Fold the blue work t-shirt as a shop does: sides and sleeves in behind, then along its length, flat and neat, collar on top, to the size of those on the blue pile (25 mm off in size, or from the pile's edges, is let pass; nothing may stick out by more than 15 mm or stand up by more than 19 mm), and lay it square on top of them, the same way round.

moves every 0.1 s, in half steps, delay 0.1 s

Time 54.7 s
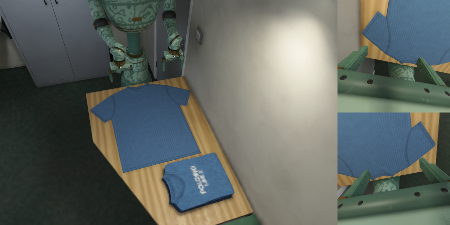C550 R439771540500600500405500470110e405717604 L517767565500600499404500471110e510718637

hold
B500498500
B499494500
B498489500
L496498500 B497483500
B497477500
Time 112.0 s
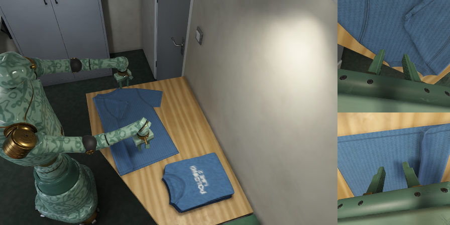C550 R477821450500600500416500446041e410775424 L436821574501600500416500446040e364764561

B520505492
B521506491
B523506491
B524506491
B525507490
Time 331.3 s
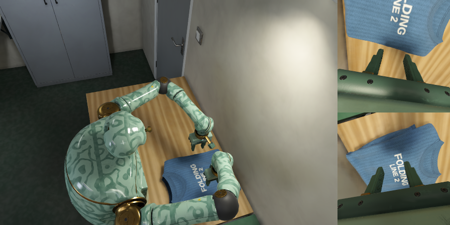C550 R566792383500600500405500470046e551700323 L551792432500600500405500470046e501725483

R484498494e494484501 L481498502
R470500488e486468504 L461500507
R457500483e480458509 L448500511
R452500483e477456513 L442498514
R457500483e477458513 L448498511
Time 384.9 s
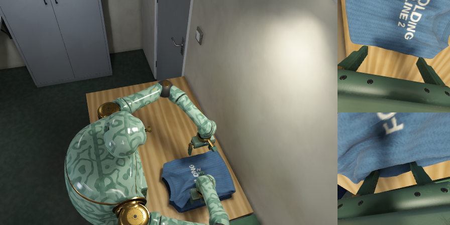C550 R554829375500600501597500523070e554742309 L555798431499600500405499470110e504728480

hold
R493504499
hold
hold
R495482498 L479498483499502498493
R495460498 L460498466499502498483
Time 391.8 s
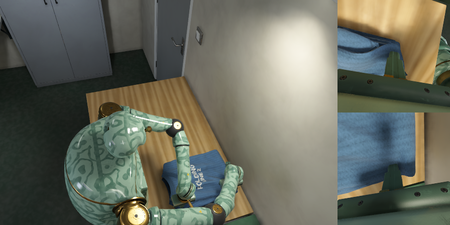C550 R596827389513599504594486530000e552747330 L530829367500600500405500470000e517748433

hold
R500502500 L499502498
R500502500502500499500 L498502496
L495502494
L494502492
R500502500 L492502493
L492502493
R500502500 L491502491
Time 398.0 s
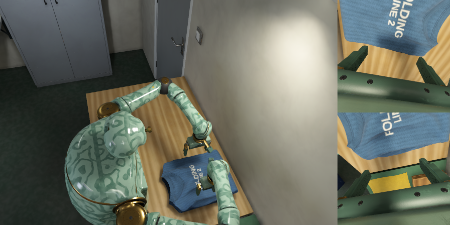C550 R560793374500600500595500530110e555722303 L549793426499600501405500470110e503723481

hold
hold
hold
R502510490503500501495 L500502487497500499500
R506524480507500501489 L504506471493500499495
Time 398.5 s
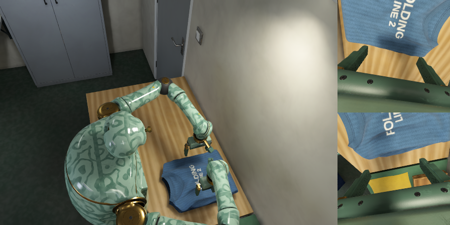C550 R560793373500600500595500530110e555722303 L549792426500600500405500470110e503723481

R509534472511500504500 L506508462492500497500
R508542470513500505492 L506510457491500495491
R509548472515500504500 L507512455489500496500
R506552475515500504492 L507514455488500497496
R506558480515500504500 L508518452487500495500
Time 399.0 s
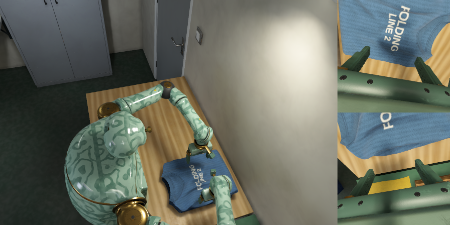C550 R562804366496599512595500530083e552731292 L551795415502600492405500470097e506727477

R505562482515500504492 L509520449487500495496
R503564488515500504500 L509522449487500495500
R501564493515500504494 L509526449487500495496
R500562500515500504500 L508528452487500495500
R499558503512502503495 L507530455486498493496
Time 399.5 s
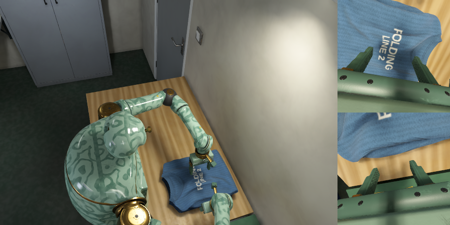C550 R563821363492596525595500530069e547743284 L553802401506598480405499470089e509735472

R498552505510502502500 L508532456484498494500
R496542506510500502500 L507532459487500495496
R495524509 L507532463487500495500
R494508512 L505534464487500495497
R494500516 L505532469489500496500
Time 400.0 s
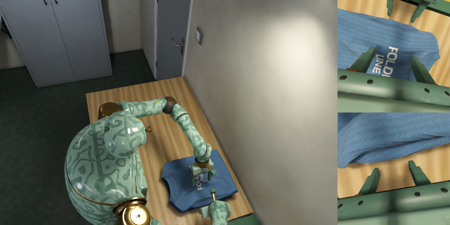C550 R563832365490594533595500530064e545751285 L556811390510594467405499470078e509745468

R494500516 L505530473489500496500
R496502515 L505526478491500495500
R495502513 L503522483494500496500
L500512491
L498504496497500499497
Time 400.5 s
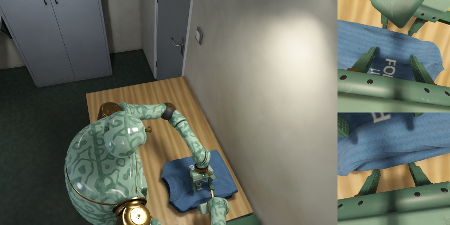C550 R562833369490594532595500530064e546752288 L557818384512591460405500470078e509753464

hold
hold
L500498500
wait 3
R498498501500500500492 L499506498
R498498501501500502490 L500512496
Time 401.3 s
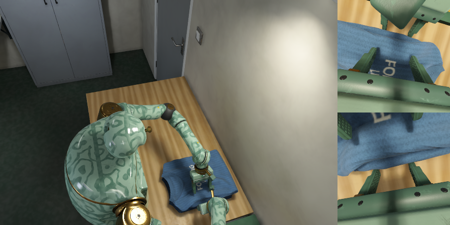C550 R562833369490594532595500530064e546752288 L557818383512590459405500470075e508754464

R498498501500500500490 L502520495
R497500499500500500490 L502524495502498499500
R496500500500500500490 L500526496
L500524496
L499514498
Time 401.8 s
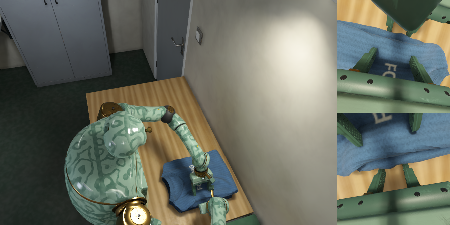C550 R561833369489594533595500530040e546753287 L557824382513591460405500470075e508757461

L500504500
hold
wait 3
L500502500500502500500
hold
hold
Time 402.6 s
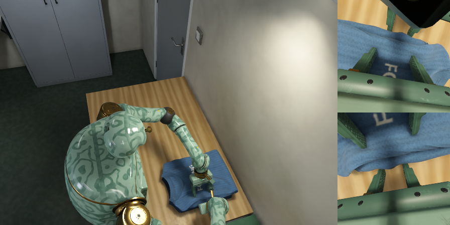C550 R561833369490594533595500530040e546753287 L557826382513591460405500470075e508758460

L498500496
L499500494
L501502493
L502500490
L502500490
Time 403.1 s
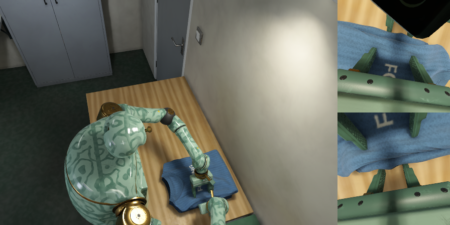C550 R561833369490594533595500530040e546753288 L558826381513591460404500470075e508758459

L503500492
L503502492
L502502490
L500500491
L500500491
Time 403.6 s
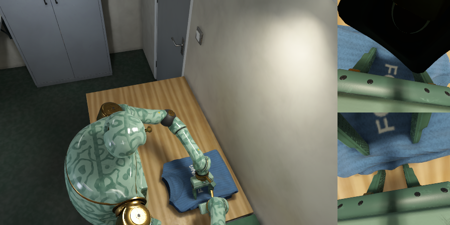C550 R561833369490594533595500530040e546753288 L558826379512591460404500470075e509759457

hold
hold
L500500500
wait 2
L499500503
L497502508498498501500
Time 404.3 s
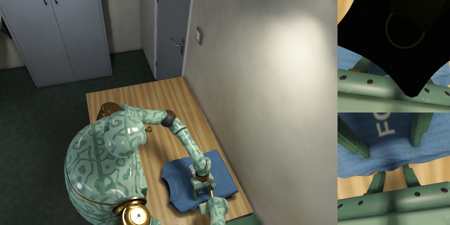C550 R561833369490594533595500530040e546753287 L559826378513591460404500470075e509759456

L496502511
L494500512
L495500513
L495502513
L495502513
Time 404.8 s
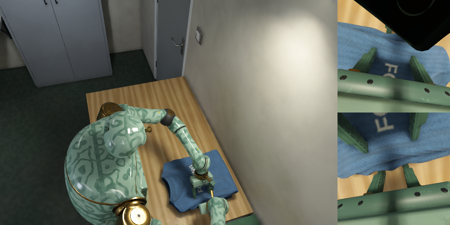C550 R561833369490594533595500530040e546753287 L558826380513590459405500470075e508759459

L495502513
L495502513
L495500513
L495500513
L495502513
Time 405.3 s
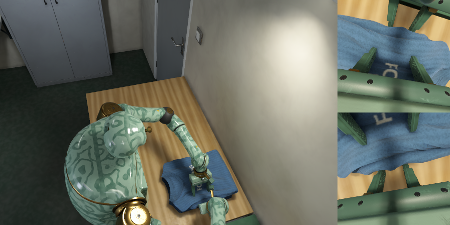C550 R561833369490594533595500530040e546753287 L557827383513590459405500470075e507759462

hold
hold
L498500501
hold
hold
R500496496 L498486501
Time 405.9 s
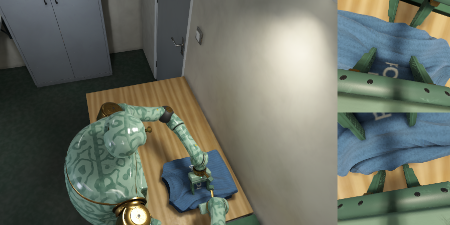C550 R561833369490594533595500530040e546753287 L556827385513590459405500470075e506759464

R504494489 L500468500
R506492484 L500456500
R505492482500500500504 L499452498500500500505
R502484486497500499500e503482492 L497454508504500500500
R498474492492500497506 L495460522510500502506
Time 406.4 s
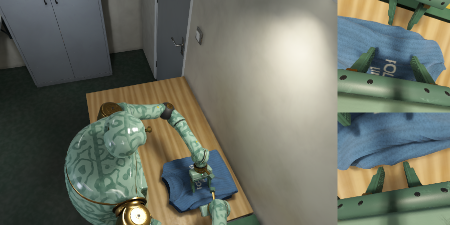C550 R562831365490594532595500530044e545751285 L556818386513591460405500470080e507755466

R496468497489500496500 L492462535513502505500
R496464500487500495506 L487458544517502508507
R494464501482500495500 L486458555519500508500
R491466504482500495506 L483460563521500508507
R491468509482500495500 L481466571524500509500
